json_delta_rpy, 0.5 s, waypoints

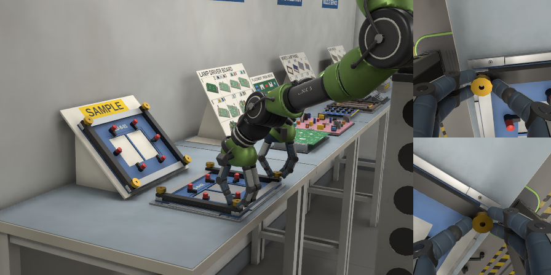R 253 -118 40, 0 0 -100, -80 -60 0, 18, tips 0 -19 145, 12 15 147, -12 16 146. L 254 160 39, -1 0 -100, 98 -21 -1, 18, tips 0 19 146, 12 -16 146, -12 -16 147. Base. Camera -227 1308 468, 43 -88 -22, -89 -45 3

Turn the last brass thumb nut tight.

{"right": {"position": {"x": -0.6, "y": 2.1, "z": 3.3}, "rotation": {"roll": -0.1, "pitch": 0.1, "yaw": 41.3}, "grip": 0.27, "thumb": {"thumb_x": 0.0, "thumb_y": -6.7, "thumb_z": 0.1}, "index": {"index_x": 0.0, "index_y": 8.4, "index_z": 0.1}, "middle": {"middle_x": 0.0, "middle_y": 8.4, "middle_z": 0.1}}, "left": {"position": {"x": 0.5, "y": 0.9, "z": 3.0}, "rotation": {"roll": -0.2, "pitch": -0.1, "yaw": 41.4}, "grip": 0.27, "thumb": {"thumb_x": 0.0, "thumb_y": 7.3, "thumb_z": -0.8}, "index": {"index_x": 0.0, "index_y": -8.4, "index_z": 0.1}, "middle": {"middle_x": 0.0, "middle_y": -7.6, "middle_z": 0.0}}}
